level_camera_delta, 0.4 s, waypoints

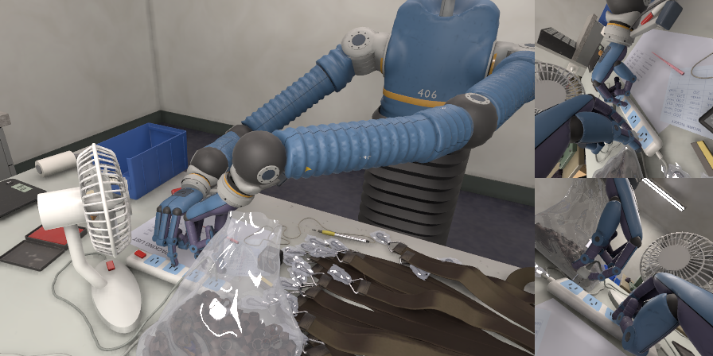R -175 515 638, -11 82 -56, -39 -55 -73, 0, tips 22 47 90, 15 43 143, 6 34 80, -9 31 71. L -90 481 585, 0 97 -24, 90 -10 -42, 7, tips 16 -27 145, 15 -60 143, 6 -37 73, -9 -36 58. Camera 1300, 1 46 89, 100 -2 0

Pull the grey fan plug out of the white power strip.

R500515499502500499500t500500500i501494498m500500501r500500500 L499496499500500500493t503461493i505539479m501500497r500500500
